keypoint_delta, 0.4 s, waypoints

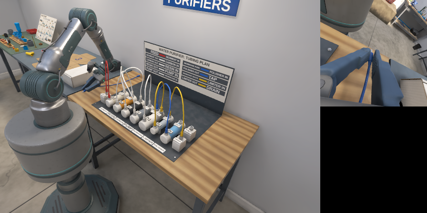R -485 658 1122, -64 54 -55, -75 -28 60, 10. Base. Camera 727, 2 57 82, 100 -4 0

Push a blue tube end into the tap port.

R530378500498527535511522511 B500500500
